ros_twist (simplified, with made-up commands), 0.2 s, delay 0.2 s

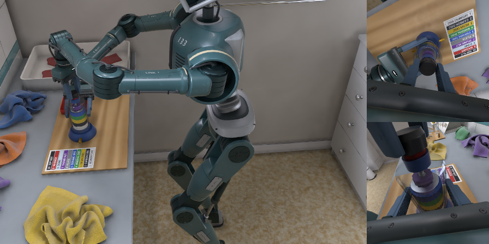R 521 28 109, 0 94 -35, 100 0 0, 70. L 518 30 204, -1 0 -100, 58 81 0, 34. Base. Camera 212 1245 1003, -6 -78 -62, -100 9 -2

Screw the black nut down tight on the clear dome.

right_twist: {linear: {x: 0.000, y: 0.000, z: 0.000}, angular: {x: 0.00, y: 0.00, z: 0.00}}
right_gripper: {position: 0.063}
left_twist: {linear: {x: 0.000, y: 0.000, z: 0.000}, angular: {x: 0.05, y: 0.02, z: 2.01}}
left_gripper: {position: 0.045}
cmd_vel: {linear: {x: 0.000, y: 0.000}, angular: {z: 0.00}}
